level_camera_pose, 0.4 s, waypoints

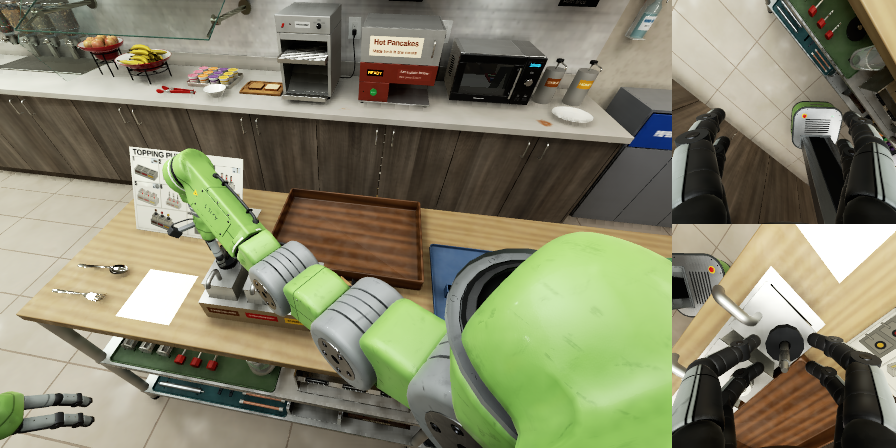R -295 599 495, 0 100 0, -60 0 80, 52, tips 18 -33 147, 18 34 146, -18 34 146, -18 -33 147. L -510 611 92, 0 100 0, 82 0 57, 126, tips 18 74 147, 18 -74 147, -18 -74 147, -18 74 147. Base. Head -35 45. Camera 800, 0 71 71, 100 0 0
R426650374500600500440500580052t500500500i500500500m500500500r500500500 L373653273500600500582500557126t500500500i500500500m500500500r500500500 B500500500 E500500

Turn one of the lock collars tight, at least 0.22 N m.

R426650374500600500400500507051
